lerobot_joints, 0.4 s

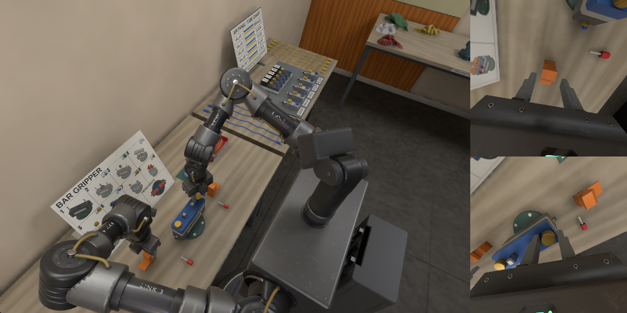R joints 112 5 -128 112 -49 8 -148, 450 -82 936, 0 0 -100, -32 -95 0, 34. L joints 101 22 -122 108 -61 2 -95, 486 182 899, 0 0 -100, -100 -3 0, 48. Torso joints 756. Base. Camera 103 384 1886, 27 -59 -76, -86 -50 9
{"right_j1.pos": 112.3, "right_j2.pos": 4.7, "right_j3.pos": -128.0, "right_j4.pos": 112.4, "right_j5.pos": -49.2, "right_j6.pos": 8.3, "right_j7.pos": -148.1, "right_grip.pos": 31, "left_j1.pos": 101.5, "left_j2.pos": 22.3, "left_j3.pos": -121.9, "left_j4.pos": 108.4, "left_j5.pos": -60.7, "left_j6.pos": 1.7, "left_j7.pos": -94.6, "left_grip.pos": 44, "t1.pos": 756.1, "forward.pos": 0.0, "left.pos": 0.0, "turn_left.pos": 0.0}

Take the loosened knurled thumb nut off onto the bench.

{"right_j1.pos": 109.7, "right_j2.pos": 6.9, "right_j3.pos": -123.2, "right_j4.pos": 112.1, "right_j5.pos": -54.6, "right_j6.pos": 7.6, "right_j7.pos": -96.4, "right_grip.pos": 31, "left_j1.pos": 101.7, "left_j2.pos": 22.4, "left_j3.pos": -121.8, "left_j4.pos": 108.6, "left_j5.pos": -60.8, "left_j6.pos": 1.9, "left_j7.pos": -94.5, "left_grip.pos": 44, "t1.pos": 754.1, "forward.pos": 0.0, "left.pos": 0.0, "turn_left.pos": 0.0}
